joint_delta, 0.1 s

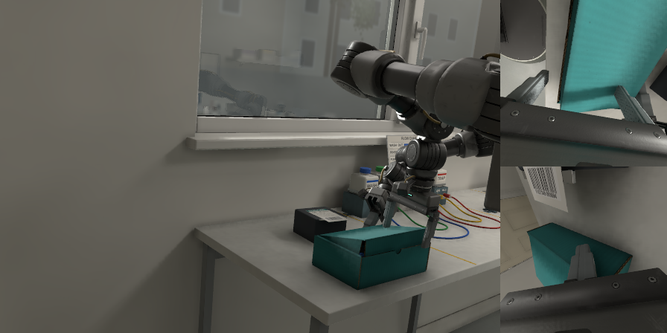R joints 73 26 -97 84 -39 17 -40, 528 -23 859, -11 71 -69, 10 -69 -72, 0. L joints 100 -7 -114 113 -65 -7 116, 394 -11 902, 12 -1 -99, 99 -4 12, 110. Torso joints 757. Base. Camera -233 972 1248, 79 -59 -18, -59 -80 7

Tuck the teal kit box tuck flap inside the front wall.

R500500500500500500500501 L487498493494504494495500 B500500500
